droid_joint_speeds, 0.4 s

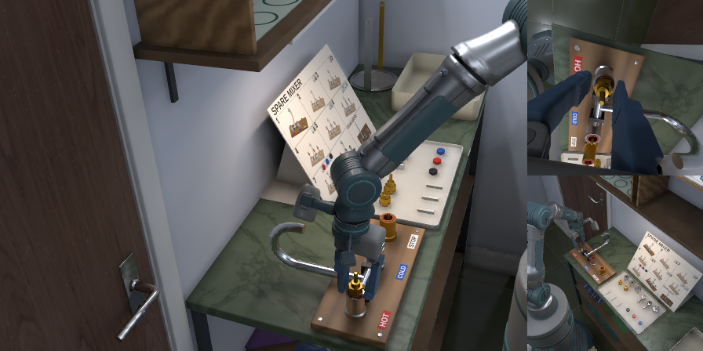R joints -59 23 113 -4 41 125, 294 427 88, 6 3 -100, 89 46 7, 38. Torso joints 142. Base. Camera -363 1015 924, 70 -45 -55, -58 -81 -8

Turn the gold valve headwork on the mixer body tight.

[0.00, 0.00, 0.00, 0.24, 0.00, -2.29, 0.58, 0.000, 0.000, 0.000, 0.000]
